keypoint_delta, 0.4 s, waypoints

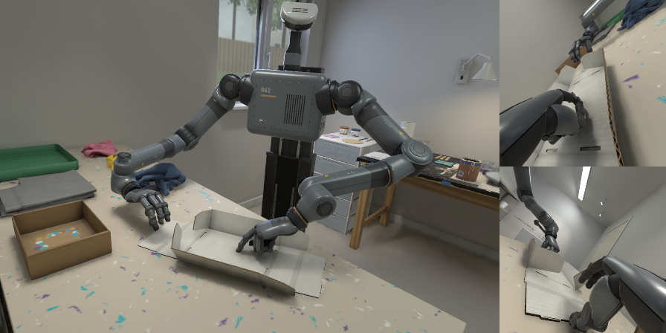R -237 442 777, 51 72 -47, 49 -69 -53, 54, tips 14 11 123, 27 81 125, 6 81 125, -16 81 121. L 66 482 698, -17 98 -2, 98 17 11, 0, tips 35 -77 94, 29 -110 121, 6 -40 65, -13 -38 60. Base. Camera 482, 2 31 95, 100 -7 0

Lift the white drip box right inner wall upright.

R508502496504501503506493499t510497501i500500500m500499500r500500500 L492519500518502503518505503t500501501i499520505m500500500r500500500 B500500502
